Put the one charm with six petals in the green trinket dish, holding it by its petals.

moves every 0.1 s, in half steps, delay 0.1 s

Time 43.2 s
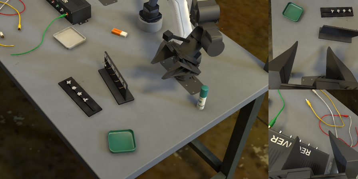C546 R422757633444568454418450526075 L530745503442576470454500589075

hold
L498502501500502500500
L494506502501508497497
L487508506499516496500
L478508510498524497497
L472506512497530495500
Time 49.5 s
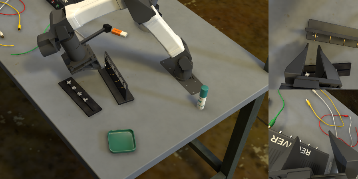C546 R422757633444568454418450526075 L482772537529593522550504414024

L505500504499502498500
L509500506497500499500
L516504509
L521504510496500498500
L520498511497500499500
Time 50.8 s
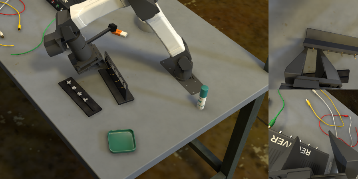C546 R422757633444568454418450526075 L487773539532592521551502414024

L497494507501498504492
hold
hold
hold
L496496505501500504497
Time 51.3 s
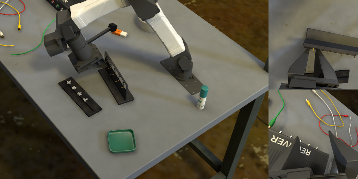C546 R422757633444568454418450526075 L487773540532592522551503414016

hold
L496496505501500504497
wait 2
L496496505501500504496
L496496505501500504509
L496496505501500504490
L496496505501500504509
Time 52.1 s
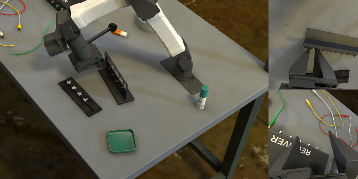C546 R422757633444568454418450526075 L487773540532592522551503414014

hold
L496496505501500504490
L496496505501500504509
L496496505501500504490
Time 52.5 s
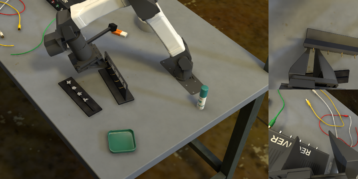C546 R422757633444568454418450526075 L487773540532592522551503414013

L496496505501500504493
L496496505501500504493
L496496505501500504493
L496496505501500504509
hold
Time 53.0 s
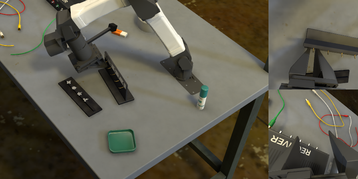C546 R422757633444568454418450526075 L487773540532592522551503414013

L495496503498500508500
L493496500493500514509
L491494497489500522500
L487494495486500526500
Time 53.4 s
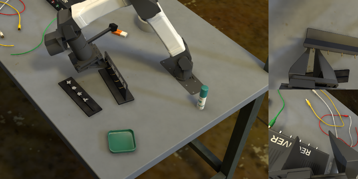C546 R422757633444568454418450526075 L487773540529593521551503414014

L487494495485500527500
L488494496486500526500
L489490498489500522500
L488488496491500518500
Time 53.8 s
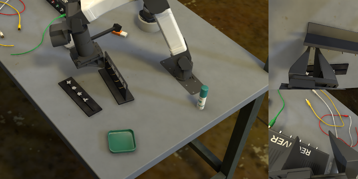C546 R422757633444568454418450526075 L485772539515598513550504414014

L488486496493500514500
L488486493
L490486492
L487486492498502501500
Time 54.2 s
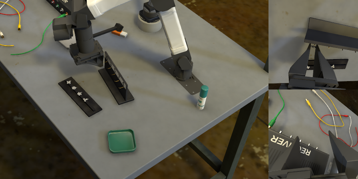C546 R422757633444568454418450526075 L483771537507599510550505414014

L486488493
hold
hold
hold
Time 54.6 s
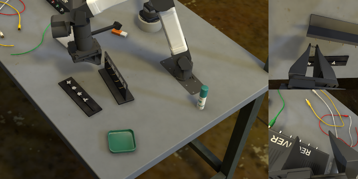C546 R422757633444568454418450526075 L481769537505599509550506413014

L495498493
L492488488499500498500
L490470478496498505500
L493456461495496513500
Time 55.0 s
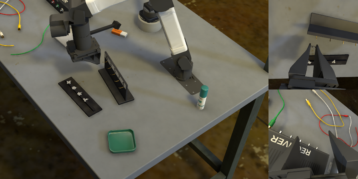C546 R422757633444568454418450526075 L480766536505599509550506414014

L505456441492490520500
L518456420488486525500
L533458403485482527500
L543460393482480527500
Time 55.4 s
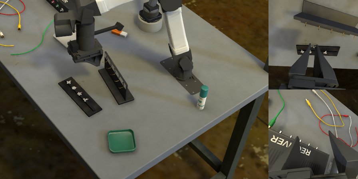C546 R422757633444568454418450526075 L482760522491600503556508418014

L548464390478476527500
L549468387475476527500
L550472389474476525500
L549476387473476524500
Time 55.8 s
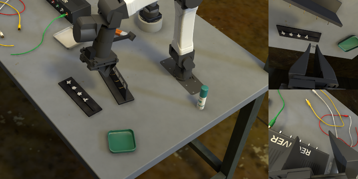C546 R422757633444568454418450526075 L490754502475596487567508426014

L549492391472476519500
L549514394471476518500
L548542400471476515500
L545562406472476512500
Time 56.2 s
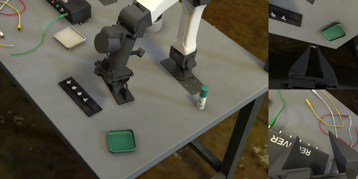C546 R422757633444568454418450526075 L498756482467588466577505437014

L542576416477478509500
L536578429482482502500
L529562446488486501500
L522546465492490498500
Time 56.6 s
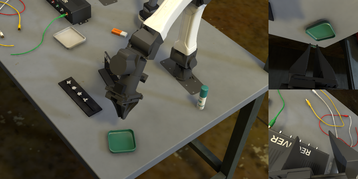C546 R422757633444568454418450526075 L503768469468582452584501446014

L516530482
hold
hold
hold
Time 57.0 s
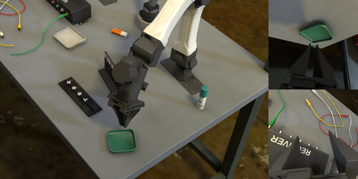C546 R422757633444568454418450526075 L504771467469581450585500448014

L505518497502500499500
L504524495
L502532489
L500538483
L501542480
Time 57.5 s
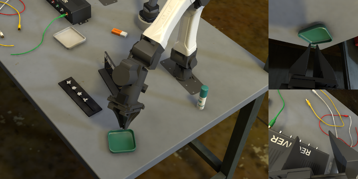C546 R422757633444568454418450526075 L504773466469581450585501448014

L502542482
L501540487
L502536492
L502532496
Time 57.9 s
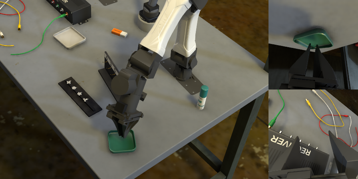C546 R422757633444568454418450526075 L504780462469581450585500448014

L504524499
L503518501
L504516502503502501500
hold
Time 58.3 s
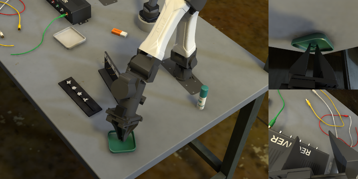C546 R422757633444568454418450526075 L504782461469580449585500448014

hold
L503518508502500499500
L503520508502498499510
L503520508
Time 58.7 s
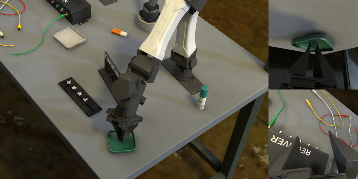C546 R422757633444568454418450526075 L503782461468580449585501448016

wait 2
L504516509
L505496504502500499500
L504472499498502501500
L504452502
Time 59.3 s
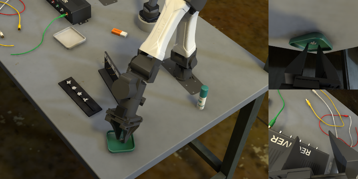C546 R422757633444568454418450526075 L504781461468580448586501448024

L503434505497500502503
L503416508
L503406512
L508410516
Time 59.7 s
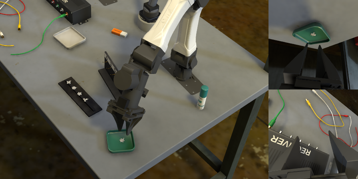C546 R422757633444568454418450526075 L505770464468579448585501448027

L511422519498498501503
L510442518
L506456513
L502470506
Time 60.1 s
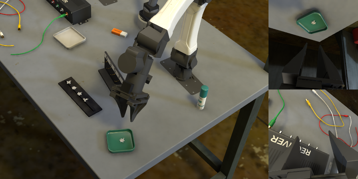C546 R422757633444568454418450526075 L507760467468580449586501448030

L499478503497500502500
hold
hold
hold
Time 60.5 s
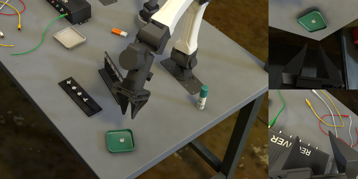C546 R422757633444568454418450526075 L507759467468579448585501448030

hold
hold
hold
hold
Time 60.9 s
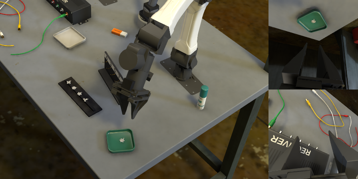C546 R422757633444568454418450526075 L507759467468579448585501448030

hold
hold
hold
hold
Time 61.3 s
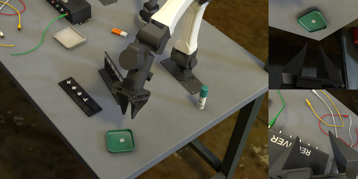C546 R422757633444568454418450526075 L507759467468579448585501448030

done
